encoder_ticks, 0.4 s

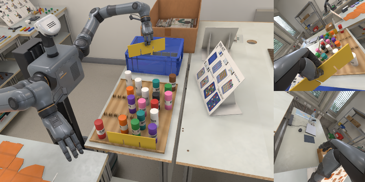R joints 77 119 -58 96 -86 78 -149, 482 -478 1228, -1 1 -100, 87 -49 -1, 96, tips 17 -13 122, 29 106 123, 6 107 125, -18 107 121. L joints 68 116 -53 102 144 -75 -48, 471 406 1185, 3 -5 -100, -54 84 -6, 0, tips 17 -39 123, 24 -53 125, 6 -53 124, -13 -42 57. Torso joints 652. Camera 957 -864 1895, -33 70 -63, 93 36 -8
2927,3399,1390,3144,1075,2933,348,96,17,-13,122,29,106,123,6,107,125,-18,107,121,2826,3365,1449,3207,3687,1195,1499,0,17,-39,123,24,-53,125,6,-53,124,-13,-42,57,652

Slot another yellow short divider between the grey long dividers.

2927,3399,1390,3144,1075,2933,348,96,17,-13,122,29,106,124,6,107,125,-18,107,121,2783,3393,1443,3111,3589,1263,1652,0,21,-63,112,23,-39,119,6,-41,118,-13,-42,57,652
